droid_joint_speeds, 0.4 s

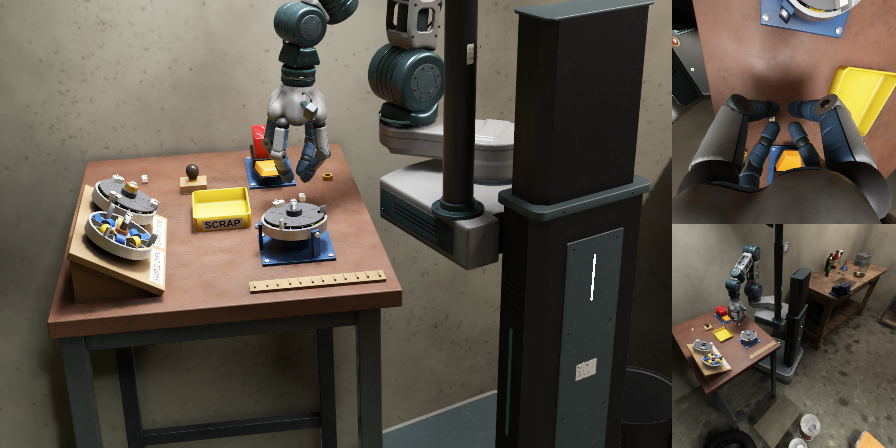R joints -36 -58 -14 139 1 51 62, 180 347 76, 0 9 -100, 86 51 5, 24, tips 0 -21 158, 21 0 157, 0 22 158, -21 0 158. Torso joints 544. Base. Camera -1363 1110 714, 81 -44 -40, -49 -87 -3

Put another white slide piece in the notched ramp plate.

[0.11, 0.12, 0.09, 0.00, -0.04, 0.10, 0.02, 0.85, 0.000, 0.000, 0.000, 0.000, 0.000, 0.000, 0.000, 0.000, 0.000, 0.000, 0.000, 0.000, 0.000, 0.000, 0.000, 0.000]
